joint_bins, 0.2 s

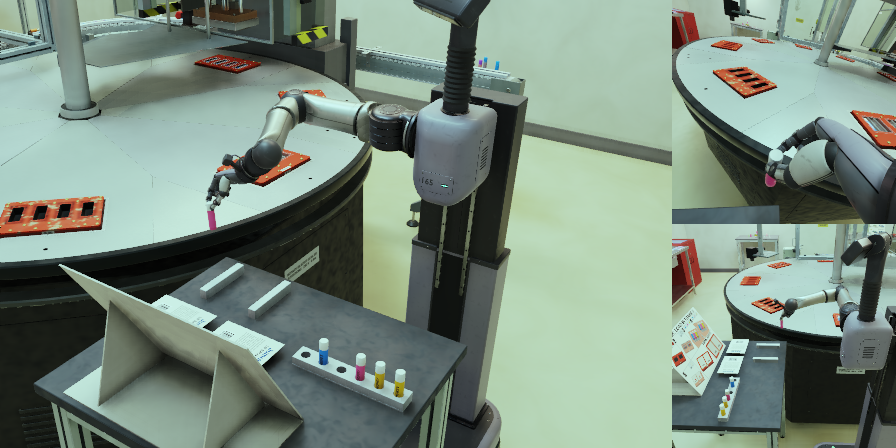R joints 83 95 93 122 43 98 -25, 405 -465 1036, 53 -22 -82, -45 -89 -6, 6, tips 13 26 104, 13 52 105, 5 38 52, -9 36 47. Torso joints 825. Base. Camera 1545 567 1791, -76 -45 -47, -52 85 3

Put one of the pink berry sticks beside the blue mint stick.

129 153 127 125 138 130 128 0 128 128 128 128 128 128 128 128 128 128 128 128 128 128 128 128
